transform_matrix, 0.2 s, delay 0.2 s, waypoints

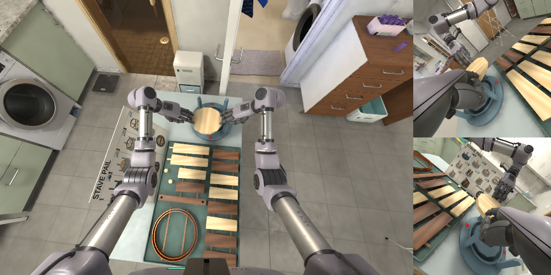R 563 -155 174, 0 2 -100, 5 100 2, 25, tips 32 83 87, 29 130 110, 5 116 124, -18 129 111, -27 36 54. L 576 151 169, 8 -10 -99, 5 99 -10, 25, tips 32 -83 87, 29 -132 109, 5 -114 124, -18 -123 115, -27 -36 55. Base. Head 0 69. Camera 216 0 856, 36 0 -93, 0 -100 0
right matrix: -0.999 0.051 -0.003 0.563 0.051 0.998 0.025 -0.155 0.005 0.025 -1.000 0.174; gripper: 0.025; thumb: 0.032 0.083 0.087; index: 0.029 0.130 0.110; middle: 0.005 0.116 0.124; ring: -0.018 0.129 0.111; little: -0.027 0.036 0.054
left matrix: -0.996 0.049 0.081 0.576 0.041 0.994 -0.100 0.151 -0.085 -0.096 -0.992 0.169; gripper: 0.025; thumb: 0.032 -0.083 0.087; index: 0.029 -0.132 0.109; middle: 0.005 -0.114 0.124; ring: -0.018 -0.123 0.115; little: -0.027 -0.036 0.055
base: 0.000 0.000 0.000
head: 0.001 1.200

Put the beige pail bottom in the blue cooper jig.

right matrix: -0.999 0.050 -0.002 0.562 0.050 0.998 0.031 -0.152 0.003 0.030 -1.000 0.175; gripper: 0.034; thumb: 0.032 0.083 0.088; index: 0.029 0.131 0.110; middle: 0.005 0.129 0.118; ring: -0.018 0.130 0.111
left matrix: -0.995 0.058 0.081 0.576 0.049 0.993 -0.108 0.148 -0.087 -0.104 -0.991 0.170; gripper: 0.032; middle: 0.005 -0.127 0.119; little: -0.027 -0.035 0.055
base: 0.065 -0.018 -0.014
